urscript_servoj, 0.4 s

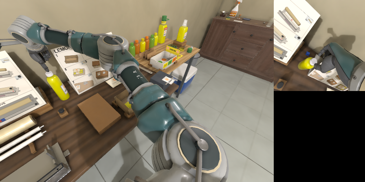R joints 98 31 -88 55 69 -69 39, 764 -222 231, 0 -1 -100, 98 -21 0, 19, tips 15 23 124, 15 71 125, 7 43 74, -10 40 67, -22 39 60. Torso joints 637. Base. Head -56 45. Camera 100 -71 560, 39 -58 -71, -83 -55 0
servoj([1.7062, 0.5396, -1.5343, 0.9598, 1.2063, -1.2079, 0.6732])
rq_move(204)
set_thumb([0.015, 0.023, 0.124])
set_index([0.015, 0.071, 0.125])
set_middle([0.007, 0.043, 0.074])
set_ring([-0.010, 0.040, 0.067])
set_little([-0.022, 0.039, 0.060])
set_torso([0.637])
set_base([0.000, 0.000, 0.0000])
set_head([-0.9834, 0.7899])

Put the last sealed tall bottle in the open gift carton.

servoj([1.6907, 0.5515, -1.5355, 0.9827, 1.1949, -1.1981, 0.6900])
rq_move(182)
set_thumb([0.015, 0.017, 0.124])
set_index([0.015, 0.077, 0.125])
set_middle([0.007, 0.043, 0.075])
set_ring([-0.010, 0.040, 0.066])
set_little([-0.021, 0.039, 0.060])
set_base([0.000, 0.000, 0.0001])
set_head([-0.9809, 0.7900])
